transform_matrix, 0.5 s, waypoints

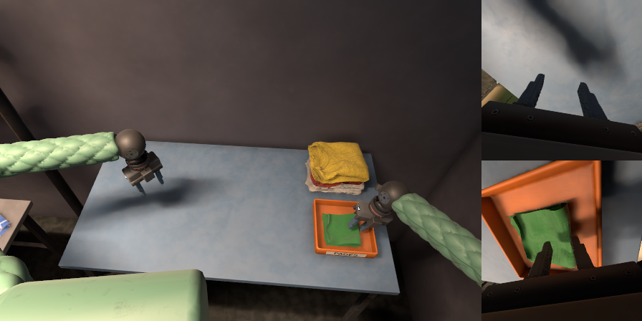R 714 -347 42, -6 28 -96, 22 -93 -29, 34. L 592 346 163, 2 -9 -100, 84 -54 6, 59. Base. Camera 58 -144 1097, 60 20 -77, 30 -95 -1
right matrix: 0.974 0.217 -0.059 0.714 0.225 -0.932 0.283 -0.347 0.006 -0.289 -0.957 0.042; gripper: 0.034
left matrix: 0.546 0.838 0.018 0.592 0.836 -0.542 -0.090 0.346 -0.066 0.064 -0.996 0.163; gripper: 0.059
base: 0.000 0.000 0.000

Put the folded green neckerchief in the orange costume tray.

right matrix: 0.974 0.221 -0.040 0.716 0.225 -0.953 0.205 -0.353 0.007 -0.209 -0.978 0.069; gripper: 0.041
left matrix: 0.546 0.838 0.018 0.592 0.835 -0.542 -0.091 0.346 -0.066 0.064 -0.996 0.163
